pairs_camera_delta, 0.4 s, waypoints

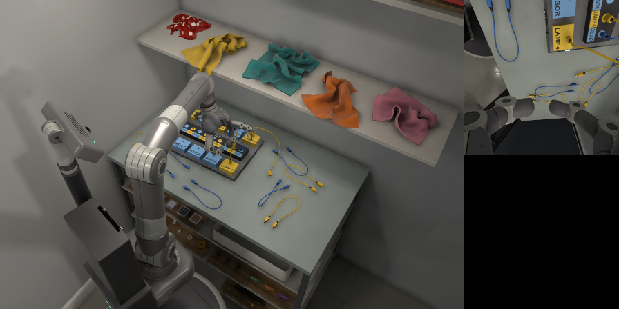R -27 -25 1572, 30 77 56, 65 -59 47, 20, tips 0 -22 158, 30 125 157, 0 21 160, -30 124 157. Base. Camera 1381, 0 -67 -74

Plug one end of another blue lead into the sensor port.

position x=+52 y=+23 z=-18 rotation rx=+6.2 ry=+17.7 rz=+26.5 grip=-1 thumb thumb_x=+0 thumb_y=+0 thumb_z=+0 index index_x=+0 index_y=+1 index_z=-1 middle middle_x=+0 middle_y=+1 middle_z=+0 ring ring_x=+0 ring_y=+0 ring_z=+0 | base forward=+0 left=+0 turn_left=+0.0
